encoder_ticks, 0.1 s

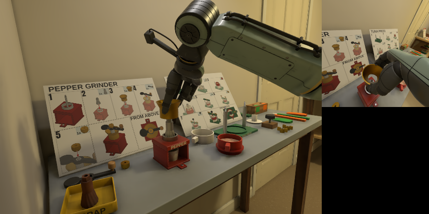R joints -41 -8 126 -44 -96 93, 475 146 1047, 39 19 -90, 53 -85 5, 54, tips 19 19 148, 30 96 149, 8 88 150, -14 51 67. Torso joints 804. Camera 40 459 1152, 83 -53 -20, -55 -84 -5
1581,1956,3486,1553,951,3109,54,19,19,148,30,96,149,8,88,150,-14,51,67,804

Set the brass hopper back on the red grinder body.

1584,1955,3456,1559,964,3121,39,20,36,146,30,87,149,8,79,147,-14,50,67,804
